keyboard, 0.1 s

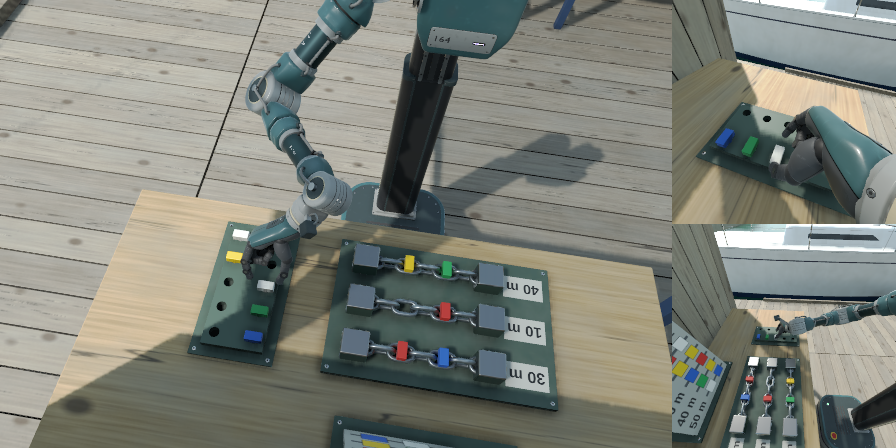R -101 920 435, -8 86 -51, -99 0 16, 29, tips 15 17 124, 15 77 125, 6 44 74, -10 40 66, -22 39 60. Base. Camera 986, 4 85 52, 100 -5 0

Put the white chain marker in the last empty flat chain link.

> f3
